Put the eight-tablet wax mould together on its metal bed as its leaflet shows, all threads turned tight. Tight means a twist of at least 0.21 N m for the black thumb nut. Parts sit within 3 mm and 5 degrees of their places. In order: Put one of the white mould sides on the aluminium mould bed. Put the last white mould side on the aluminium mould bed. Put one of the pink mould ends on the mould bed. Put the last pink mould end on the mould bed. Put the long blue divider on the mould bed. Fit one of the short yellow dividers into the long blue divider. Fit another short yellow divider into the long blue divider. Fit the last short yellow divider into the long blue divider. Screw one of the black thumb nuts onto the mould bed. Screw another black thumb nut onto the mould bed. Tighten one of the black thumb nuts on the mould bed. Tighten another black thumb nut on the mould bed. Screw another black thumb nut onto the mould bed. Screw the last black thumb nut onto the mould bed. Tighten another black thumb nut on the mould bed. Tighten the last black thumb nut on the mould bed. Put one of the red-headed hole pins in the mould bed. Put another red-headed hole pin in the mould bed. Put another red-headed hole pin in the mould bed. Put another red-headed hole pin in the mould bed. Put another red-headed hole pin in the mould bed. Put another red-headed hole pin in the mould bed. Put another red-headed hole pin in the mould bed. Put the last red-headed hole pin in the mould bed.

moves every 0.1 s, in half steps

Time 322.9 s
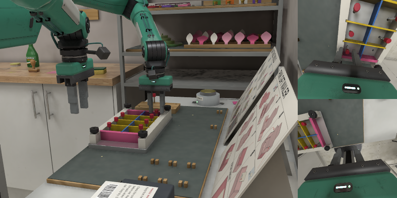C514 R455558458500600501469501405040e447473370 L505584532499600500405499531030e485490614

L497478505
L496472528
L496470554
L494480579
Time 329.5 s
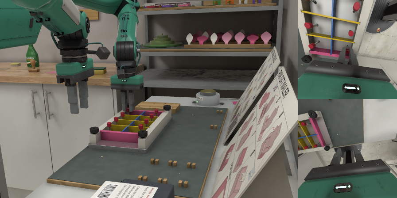C514 R455558458500600501469501405040e447473370 L479584541499600500405499531013e475489624

hold
hold
L498498499500500500517
hold
hold
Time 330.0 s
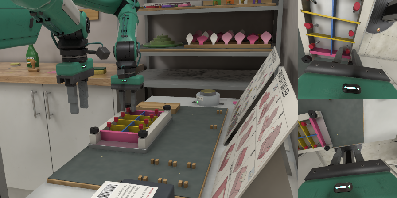C514 R455558458500600501469501405040e447473370 L479584541499600500405499531030e475489624

hold
L498494499
L498484499
L499474502500494500500
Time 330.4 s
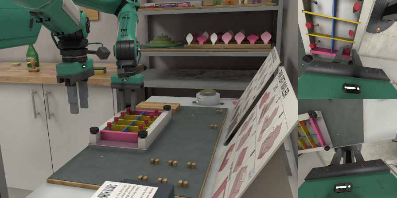C514 R455558458500600501469501405040e447473370 L479583541499600500405499531030e475489625

L503462520500474500500
L509454539501454498500
L515456549501440498500
L515462552502436501540
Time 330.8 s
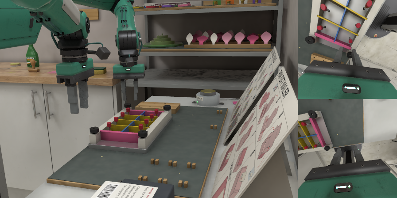C514 R455558458500600501469501405040e447473370 L481574548499600500400499500030e467483632

L517468552502434501500
L517468552500434500500
L517468552500434500500
L517468552501432498500
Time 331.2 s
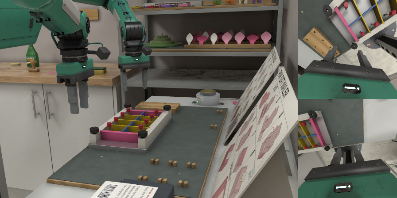C514 R455558458500600501469501405040e447473370 L486567560499600500413499452070e456477640

L517470552503434499500
L517470552502436501500
L515468552500436500500
L513470548501440498500
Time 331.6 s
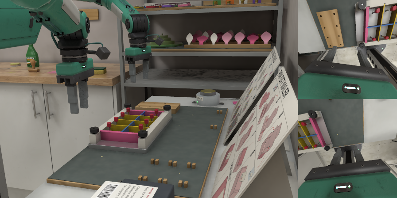C514 R455558458500600501469501405040e446473370 L490561571499600500447500415070e446472646

L510478535501454498500
L506486522500470500500
L503492511500486500500
hold
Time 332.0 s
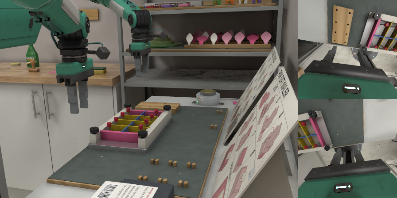C514 R455558458500600501469501405040e446473370 L492557577500600500470500405070e441469648

hold
hold
hold
hold
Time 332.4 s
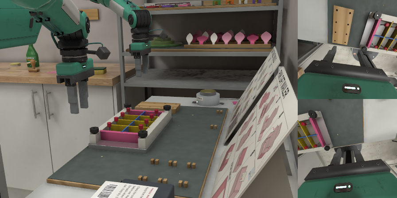C514 R455558458500600501469501405040e446473370 L492557577500600500470500405070e441469648

hold
hold
hold
hold
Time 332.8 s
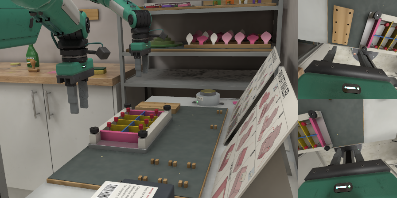C514 R455558458500600501469501405040e446473370 L492558577500600500469500405070e441469648

done
